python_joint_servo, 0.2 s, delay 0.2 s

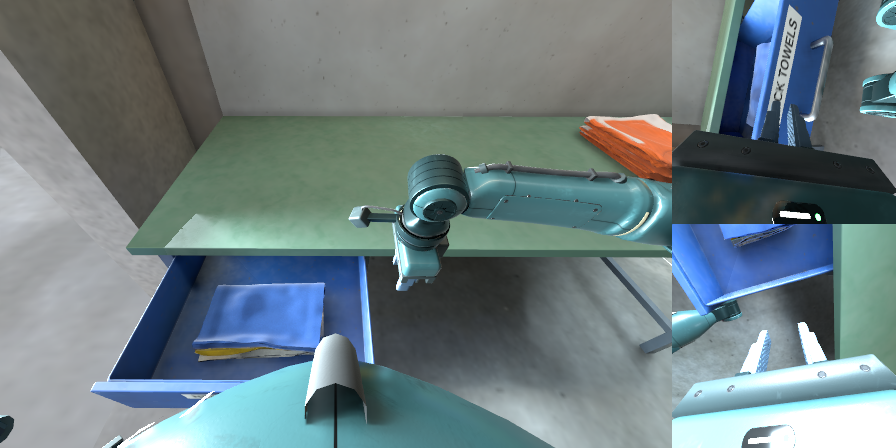R joints 81 40 -86 123 75 -91 -6, 380 -117 892, 13 -1 -99, 99 -2 13, 40. L joints 40 81 -139 128 86 59 -125, 176 238 756, 75 -50 -44, -51 0 -86, 12. Torso joints 355. Base. Head 0 45. Camera 111 0 1285, 71 0 -71, 0 -100 0
right.servo_j([1.409, 0.693, -1.506, 2.151, 1.315, -1.595, -0.104])
right.gripper.move(0.040)
left.servo_j([0.699, 1.411, -2.427, 2.228, 1.497, 1.037, -2.188])
left.gripper.move(0.012)
torso.move(0.355)
base.move(0.000, 0.000, 0.000)
head.move(-0.001, 0.787)

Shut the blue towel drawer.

right.servo_j([1.409, 0.693, -1.506, 2.151, 1.316, -1.596, -0.104])
left.servo_j([0.627, 1.348, -2.328, 2.209, 1.595, 1.030, -2.230])
head.move(-0.001, 0.786)
